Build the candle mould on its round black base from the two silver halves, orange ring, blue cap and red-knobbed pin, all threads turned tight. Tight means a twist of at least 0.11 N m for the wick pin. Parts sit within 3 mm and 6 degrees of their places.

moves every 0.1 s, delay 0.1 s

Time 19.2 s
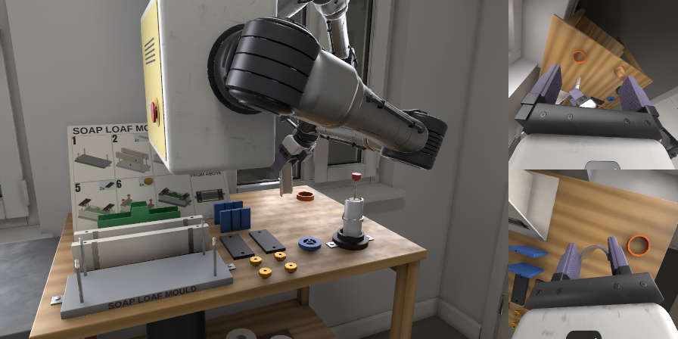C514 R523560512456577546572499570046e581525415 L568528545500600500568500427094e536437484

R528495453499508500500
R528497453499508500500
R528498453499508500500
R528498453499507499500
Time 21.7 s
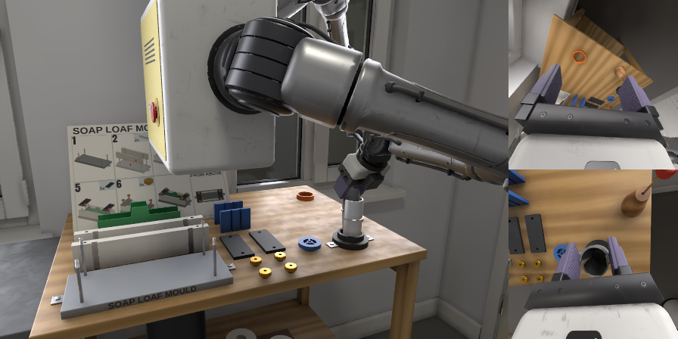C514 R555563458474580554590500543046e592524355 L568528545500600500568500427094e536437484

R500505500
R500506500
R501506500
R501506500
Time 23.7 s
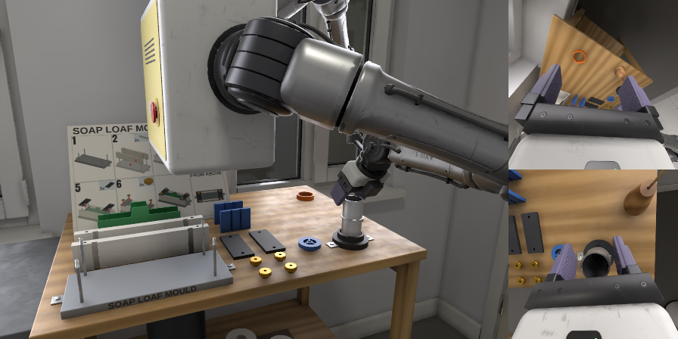C514 R555567457473580554590501543060e591526354 L568528545500600500568500427094e536437484

R503486495500500499500
R506470490
R507460494501502499500
R504459505501504500518
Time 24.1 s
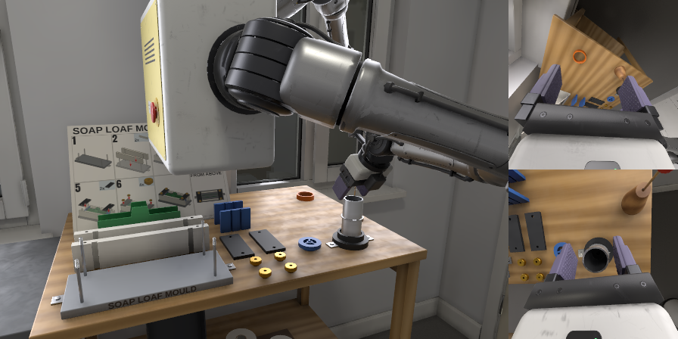C514 R556561455474580554590500543060e592522352 L568528545500600500568500427094e536437484

R499469525501505501500e508485527
R494482543501505501500e508494545
R491493552502504501500e504502554
R490501552502503500500
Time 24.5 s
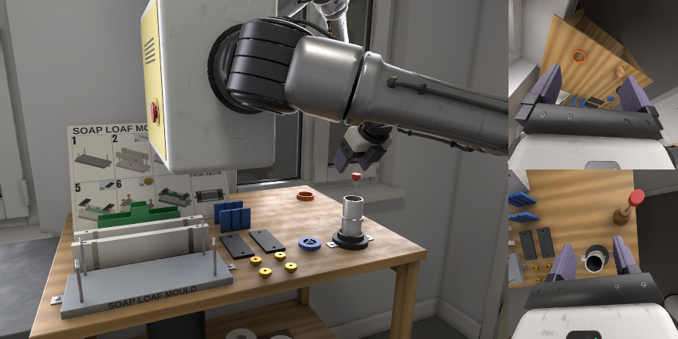C514 R556547465477579557593500537063e595516362 L568528545500600500568500427094e536437484

R490506551501503500500
R489509551501503500500
R489512551501503500500
R489515550501503500500
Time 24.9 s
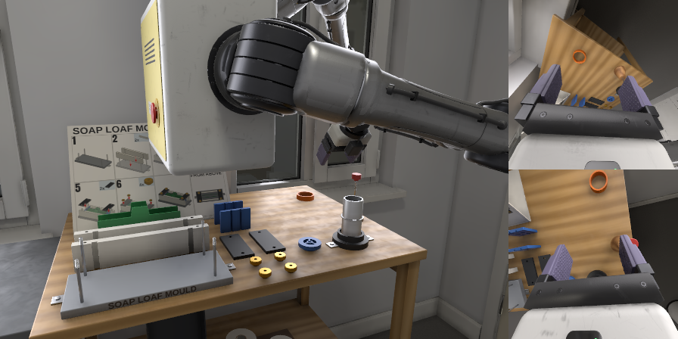C514 R551550490480578560595500532078e592521390 L568528545500600500568500427094e536437484

R490518549501504500500e483509546
R490520548501503500500
R490523546501503500500
R491526544501503500500
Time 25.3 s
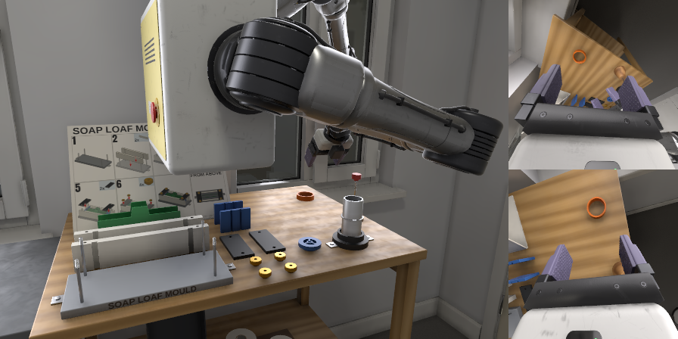C514 R547557511482577561596500528078e584525409 L568528545500600500568500427094e536437484

R492528540502503500500
R493529535502503500500
R494528527501503500500
R496525520
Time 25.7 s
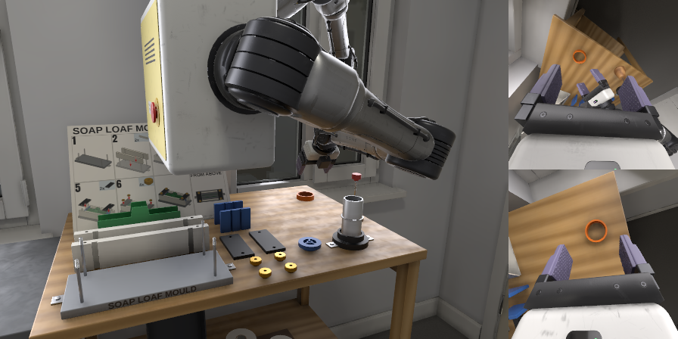C514 R544567526484576563597501524078e576530419 L568528545500600500568500427094e536437484

R498520513501501499500
R499515508501501499500
R500508504500501500500
R500503501
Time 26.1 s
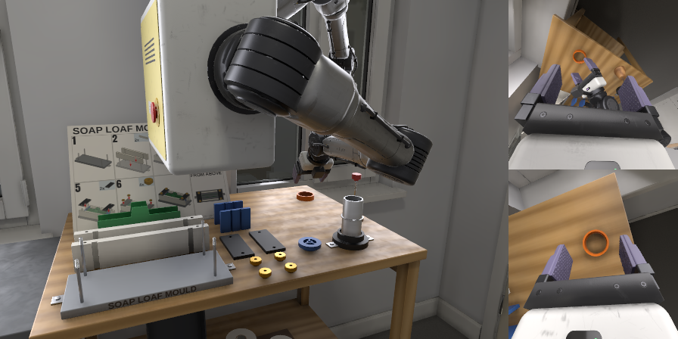C514 R542576533486575564598500522078e570534425 L568528545500600500568500427094e536437484

hold
hold
hold
R499509504
R498518507
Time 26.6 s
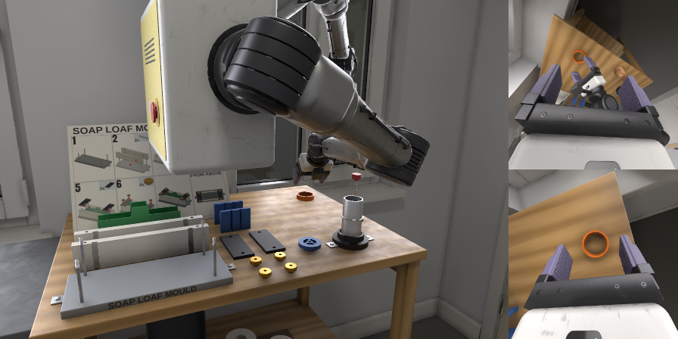C514 R542577533486576564598500521078e570534425 L568528545500600500568500427094e536437484

R497521509
R497520509
R498517508
R499514507
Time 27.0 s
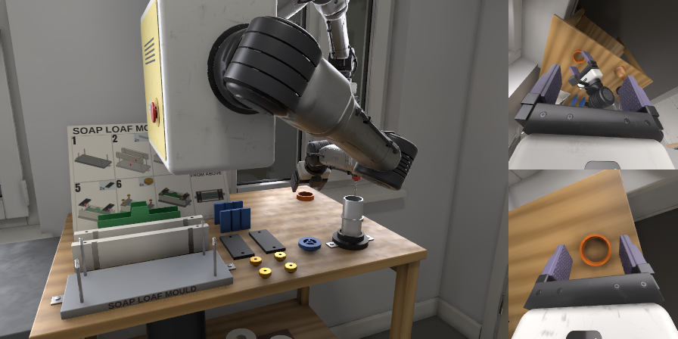C514 R542585536486576564598500522078e564537428 L568528545500600500568500427094e536437484

R499511505
R499508504
R499504502
hold
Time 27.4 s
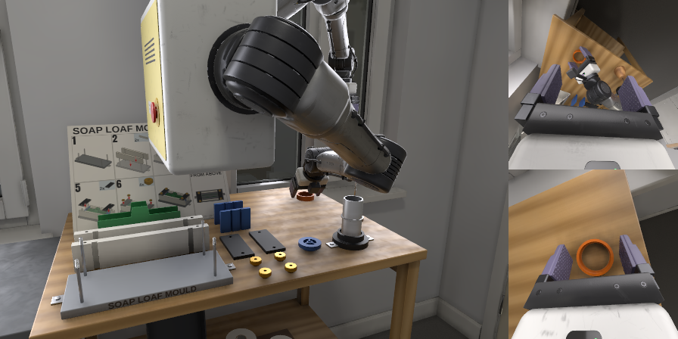C514 R541590539486576564598500522078e561539430 L568528545500600500568500427094e536437484

hold
R501500500500500500470
hold
R500500500
hold
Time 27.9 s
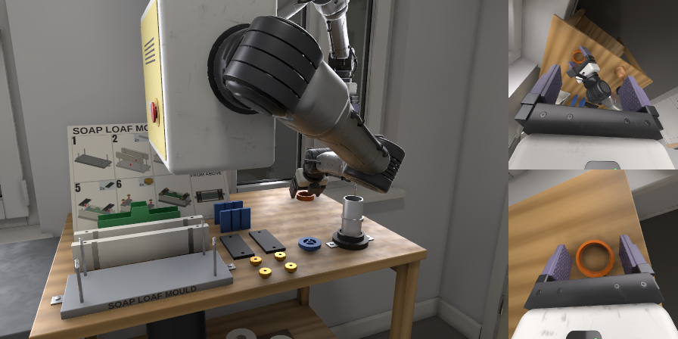C514 R541590539486576564598500522071e560539430 L568528545500600500568500427094e536437484

hold
hold
hold
hold
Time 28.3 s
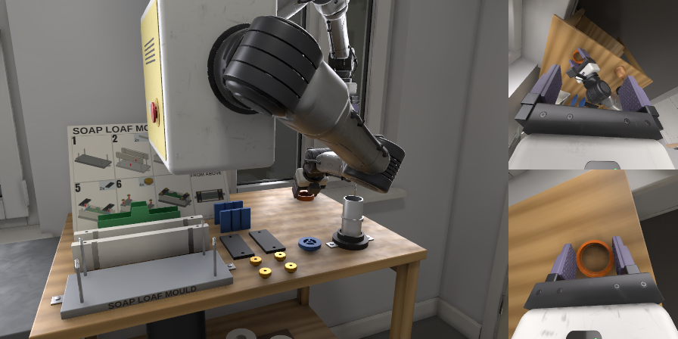C514 R541590539486576564598500522057e560539430 L568528545500600500568500427094e536437484

R501487499
R501473497
R503463489
R504458480
R506461469
